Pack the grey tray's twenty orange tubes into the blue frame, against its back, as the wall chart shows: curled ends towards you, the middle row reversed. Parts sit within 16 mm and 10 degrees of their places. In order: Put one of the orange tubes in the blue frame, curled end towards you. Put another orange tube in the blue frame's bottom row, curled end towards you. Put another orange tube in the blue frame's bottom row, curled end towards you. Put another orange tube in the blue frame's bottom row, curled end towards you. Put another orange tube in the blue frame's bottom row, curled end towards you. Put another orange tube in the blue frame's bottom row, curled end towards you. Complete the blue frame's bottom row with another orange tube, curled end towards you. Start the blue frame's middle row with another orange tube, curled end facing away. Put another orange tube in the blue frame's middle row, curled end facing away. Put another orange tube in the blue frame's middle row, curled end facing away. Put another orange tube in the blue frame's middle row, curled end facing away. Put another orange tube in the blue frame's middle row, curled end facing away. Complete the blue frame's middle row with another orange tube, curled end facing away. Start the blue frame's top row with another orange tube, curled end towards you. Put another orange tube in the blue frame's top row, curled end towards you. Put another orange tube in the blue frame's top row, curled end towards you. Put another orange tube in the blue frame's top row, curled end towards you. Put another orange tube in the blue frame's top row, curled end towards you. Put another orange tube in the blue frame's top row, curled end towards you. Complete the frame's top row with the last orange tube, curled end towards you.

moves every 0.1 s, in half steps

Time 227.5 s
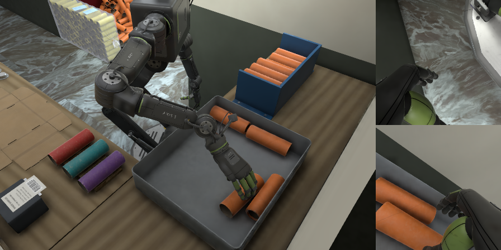C546 R542698378514598488570482430070t515504624i521589625m504589625r488590622l472592608e446635418 L500835631438572530426433507096t515512623i521394624m504394625r487393622l472396602e493711621

hold
hold
R506518510497500497500
R510540515495500495500
R514558518495500495500
R510566515495500495500
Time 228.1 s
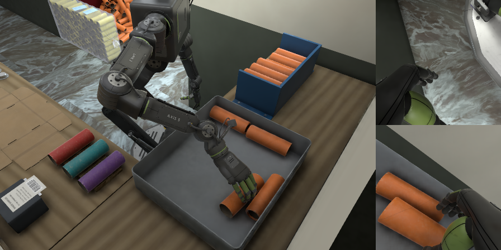C546 R544708381517597485569477431070t515504624i521589625m504589625r488590622l472592608e449635418 L500835631438572530426433507096t515512623i521394624m504394625r487393622l472396602e493711621

R508556508
R503542503t500506500i500494500m500494500r500495500l500495501
R501530502t500512500i500488500m500488500r500489500l500488501
R499522502t500512500i500489500m500488500r500489500l500488500
R500514500t500506500i500496500m500499500l500495500
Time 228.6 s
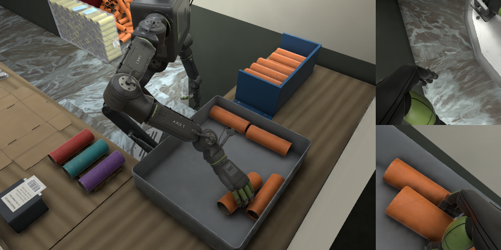C546 R544718381518597484569476431050t515514624i521579625m504579625r488579622l472579609e454636416 L500835631438572530426433507096t515512623i521394624m504394625r487393622l472396602e493711621

Rt501513498i500494499m500499499r500496500l500498500
R501502502t502523496i500489499m500498499
Rt502523495i500487498m500495499r500496499
Rt501524495i500484498m500492499r500495499l500496500
R502500501500500500500m500491499l500495500
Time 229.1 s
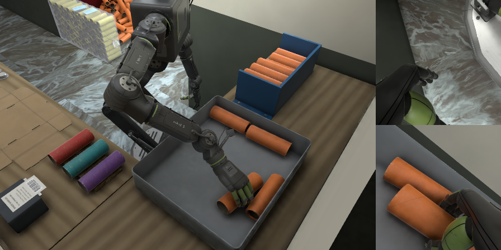C546 R544718381518597484568476431046t516517624i521578625m504578625r488578622l472578609e454637416 L500835631438572530426433507096t515512623i521394624m504394625r487393622l472396602e493711621

Rt500522496m500493499l500499500
Rt499520496i500488498m500495499
R501496502t499514498i500491499m500497500r500498500
R501476502t498512498i500493499m500498500
R504450507500498500500t498510499
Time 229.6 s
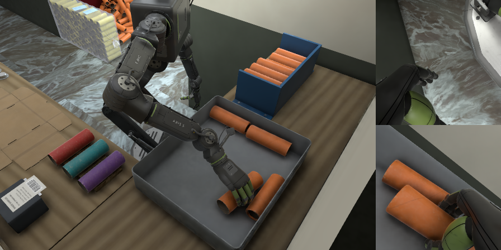C546 R544715381519597484569476431047t515516624i521578625m504578625r488578622l472578609e454636416 L500835631437572530426433507096t515512623i521394624m504394625r487393622l472396602e493711621

R512430530501490502500t498509499i500494500l501500500
R523422558505482505500r500498500
R534418580506476508500t500512498i500494499l500501500
R537420591506472508500
R540422594506468508500t500511499
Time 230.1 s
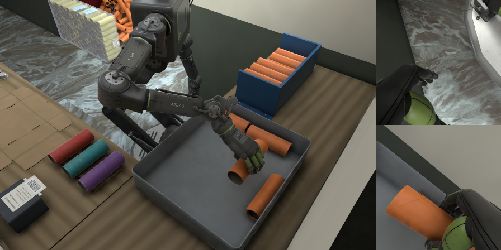C546 R551694400516598492582482446047t515515624i521578625m504578625r487578622l473579609e449634418 L500835631438572530426433507096t515512623i521394624m504394625r487393622l472396602e493711621

R540424594508468508500t500512498i500493499
R541426599507468510500t500514498i500492499m500497499
R541434599506468510500t500515498
R546442604506466510500
R546452609505466512500i500491499e571490491
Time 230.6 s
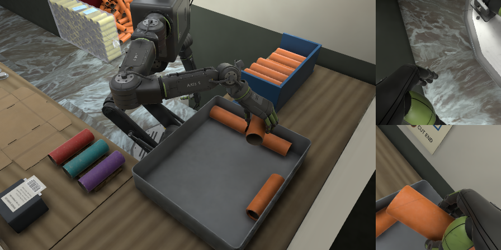C546 R562677428508600501596493473047t515516624i521578625m504578625r487578622l472579609e459634416 L500835631438572530426433507096t515512623i521394624m504394625r487393622l472396602e493711621

R549462614503464511500e583482494 Le498500499
R549474614503464511500
R548482617503464513500
R549490620503464513500
R549498620501462513500
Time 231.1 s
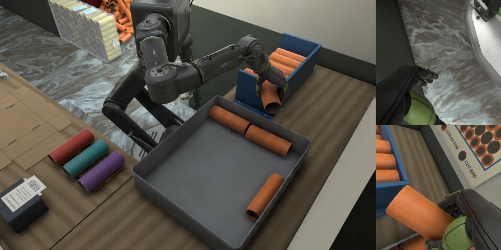C546 R575672459494600503600505507047t514516624i521577625m504578625r487578622l472579609e484629417 L500835631437572530426433507096t515512623i521394624m504394625r487393622l472396602e493711621

R549498622499462512500e607482532
R547498621499462512500e608484543
R548498619499462512500t501514498i499492499m500497500e611486556
R548500619499464512500e606488565
R548500619497464510500e603490577
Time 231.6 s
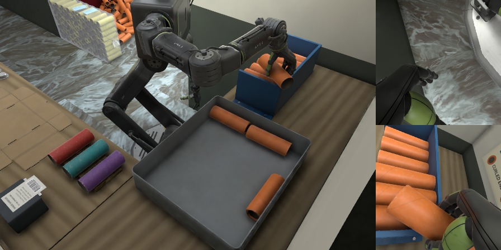C546 R588672492482598497589518542047t515516624i520577625m504578625r487578622l472579609e515625430 L500835631437572530426433508096t515512623i521394624m504394625r487393622l472396602e493711620

R546502619495462509500t501513498e598494588
R545502621495462509500i500493499
R545502623493464510500
R543502620493464509500
R541502613494464507500
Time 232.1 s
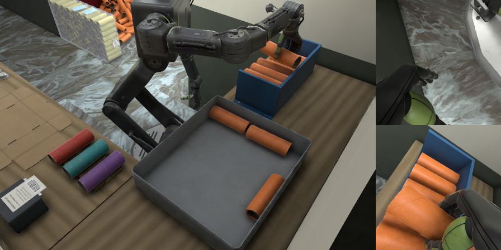C546 R600673524476596484567529568047t515516624i520578625m504578625r487578622l472579609e540625460 L500835631437572529426433508096t515512623i521394624m504394625r487393622l472396602e493711620

R536502601494468507500
R526502576495476505500
R516500548496486501500e514492575
R507498521498494499500
Rt499512498i500492499
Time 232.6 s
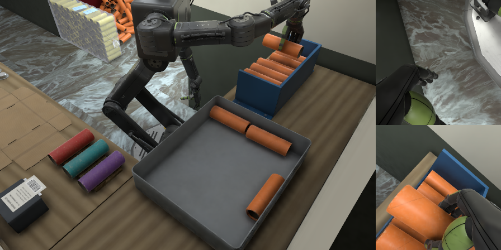C546 R606674539475594475554534577047t515516624i520578625m504578625r487578622l472579609e547625485 L500835631437572529426433508096t515512623i521394624m504394625r487393622l472396602e493711621

hold
hold
hold
Rt500514498r501497499
R494496498
R493496496
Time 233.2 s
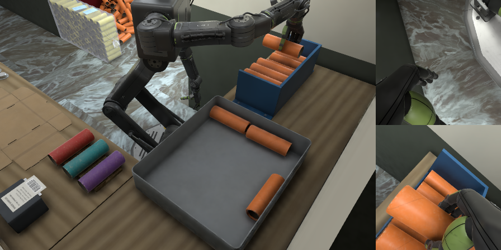C546 R605674539475594476554534577047t515516624i520578625m504578625r488578622l472579609e547625484 L500835631437572529426433508096t515512623i521394624m504394625r487393622l472396602e493711621

hold
hold
hold
R508514500t500507500i500496500m500498500r500499500
R518532501500502500500t500501500i500499500m500499500r500499500
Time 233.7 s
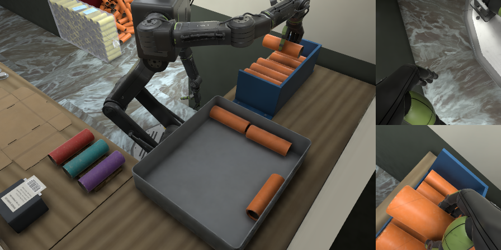C546 R606675539476594476554534577047t514515624i520578625m504578625r488578622l472579609e547626485 L500835631437572529426433508096t515512623i521394624m504394625r487393622l472396602e493711621

R517548499500504500500t500499500i500502500m500502500r500502500l500502500
R512556493
R506554487i500501500
R502546484
R500532485
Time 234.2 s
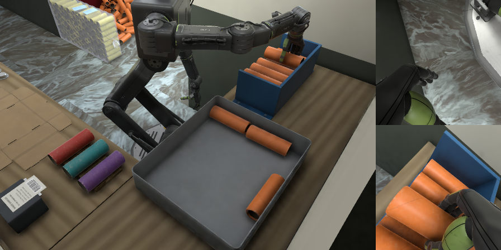C546 R609689537475594476556534576051t515514624i521580625m504580625r488580622l472581609e548634487 L500835631437572529426433508096t515512623i521394624m504394625r487393622l472396602e493711621

R496520491t500494500i500505500m500506500r500506500l500506500
R495510495t500492500i500508500m500507500r500507500l501505500
Ri500506500
Ri500502500m500502500l500502500
hold
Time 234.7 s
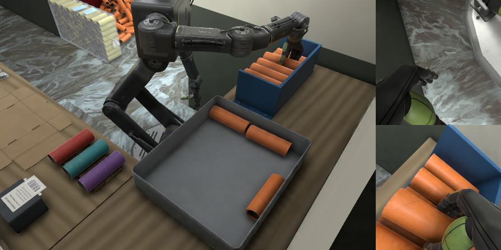C546 R609692536475594476556534576061t514510624i521587625m504586625r488586622l473588609e548636485 L500835631437572529426433508096t515512623i521394624m504394625r487393622l472396602e493711621

Rt501495500l499502500
hold
R497496495t501494500l500501500
R491486489
R486474482t501493500
R485460481
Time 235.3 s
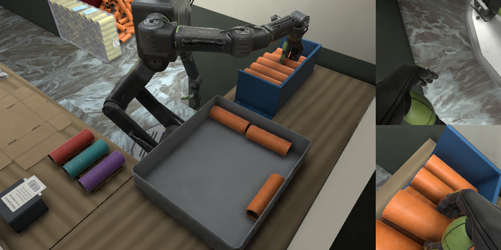C546 R609690535475594476556534576058t515514624i521587625m504586625r488586622l472589609e547635483 L500836631437572529426433508096t515512623i521394624m504394625r487393622l472396602e493711621

R483446481t500485500i500503500m500503500r500503500l500503499e494466476
R475432462505500497500t500482499e488460447
R468424437512500495500t500481499l500502499
R458442407519500491500t500493499
R451468386522498489500t500504500
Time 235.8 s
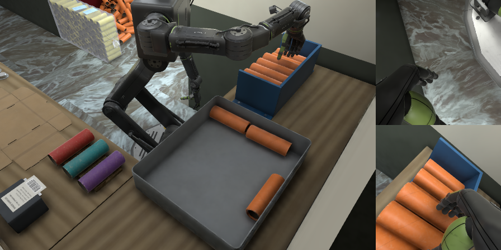C546 R602674522479596484557525578078t515496624i521589625m504589625r488589622l472591608e541627463 L500835631437572529426433508096t515512623i521394624m504394625r487393622l472396602e492711621

R447488377524498490500t500507501e420524363
R447496377526498491500t500506501e410528377
R447496377524498490500
R446498375524498490500
R445504377526500491500
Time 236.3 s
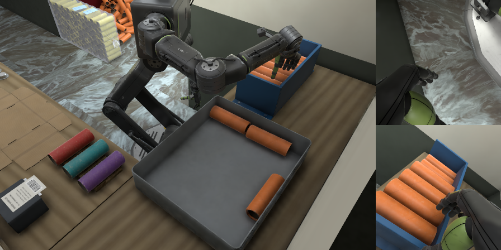C546 R589672489490599506557501582070t516504625i521589625m504589625r488589622l472591608e516636431 L500835631437572530426433508096t515512623i521394624m504394625r487393622l472396602e493711620

R447510377526500491500
R449524380523500492500e403528454
R453538387521500491500e416522466 Le497500503
R455554394521500491500e427526478
R458566399519500493500e446528487
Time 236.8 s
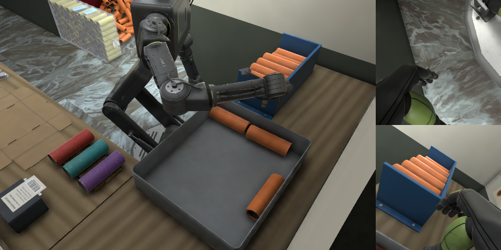C546 R576681458499596528556477580070t516504625i521589625m504589625r488589622l472591608e491644419 L500835631438572530426433508096t515512623i521394624m504394625r487393622l472396602e493711621

R461568408516500494500e462524494
R466566420516500494500e480524498
R475550441512500495500
R484534462507500498500
R492516483
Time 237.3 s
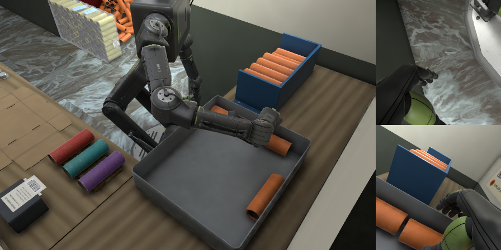C546 R568696439503591541555464575070t516504625i521589625m504589625r488589622l472591608e485650418 L500835631437572530426433507096t515512623i521394624m504394625r487393622l472396602e493711621

hold
hold
hold
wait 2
R503498505
hold
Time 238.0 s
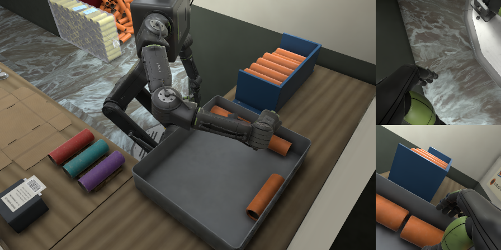C546 R568697438503591541555464575070t516504625i521589625m504589625r488589622l472591608e485650419 L500835631437572530426433507096t515512623i521394624m504394625r487393622l472396602e493711621

hold
hold
R498520499
R497544497
R500556500
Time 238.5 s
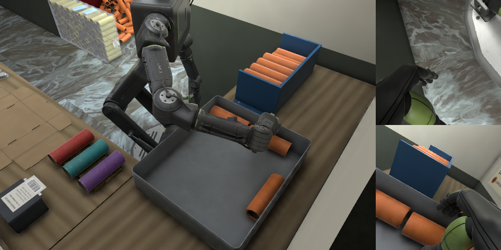C546 R567702438503591541555464575070t516504625i521589625m504589625r488589622l472591608e486652419 L500835631437572530426433507096t515512623i521394624m504394625r487393622l472396602e493711621

R505554505
R507544510
R507532510
R499516502
R490506491
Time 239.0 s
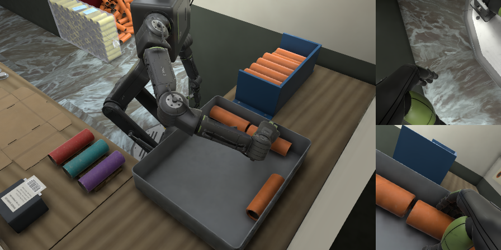C546 R569712439504591541555464575071t516504625i521590625m504591625r488590621l472591608e489657421 L500835631437572530426433508096t515512623i521394624m504394625r487393622l472396602e493711621

R483504481r499500500
R482502476
R486494484i501499500m500497500r499498500
R493488494
R506486510m500497500
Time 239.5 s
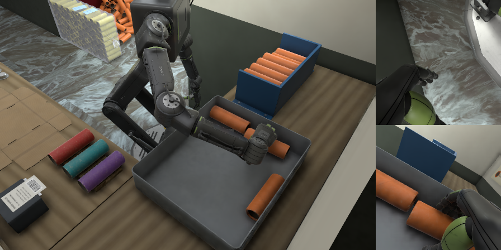C546 R566711435503591541555464575070t516504625i521589625m504590625r487590621l472591608e487656421 L500835631437572530426433507096t515512623i521394624m504394625r487393622l472396602e493711621

R515490521e506492500
R516500525m500501500r501500500
R512510518m500501500
R506520510i499500500
R503524505t499504500i499494500m500494500r500493500l500493501
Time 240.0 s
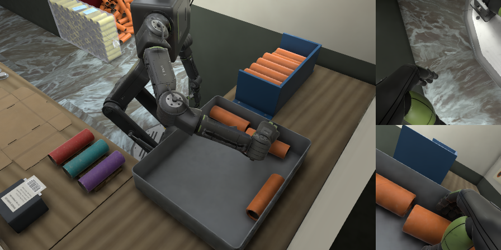C546 R569713440503591541555464576070t516504625i521589625m504589625r488590621l472591608e489657421 L500835631437572530426433507096t515512623i521394624m504394625r487393622l472396602e493711621

R501522504t499510500i500488500m500488500r500487500l500492501
R501516502i500488500m500488500l500493501
R499510502t500509500i500495500m500495500r500502500l500495500
Rt500501500r500499500l500493500
R500500500t501511498i500494499m500498499
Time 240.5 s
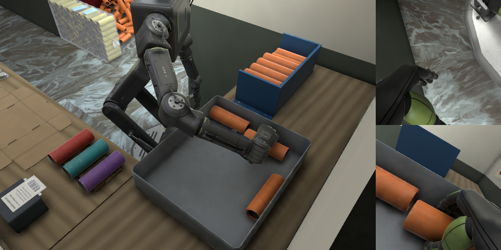C546 R569717440503591541555464575052t515513625i521580626m504579625r488582621l473580609e490659422 L500835631437572530426433507096t515512623i521394624m504394625r487393622l472396602e493711621

Rt501519497i500487498m500495499r500497500
Rt502523496i500486498m500494499r500497500
Rt501525495i499483497m500491498r500497500l500498500
R499494502m500491498
R498474501t501524495r500497500
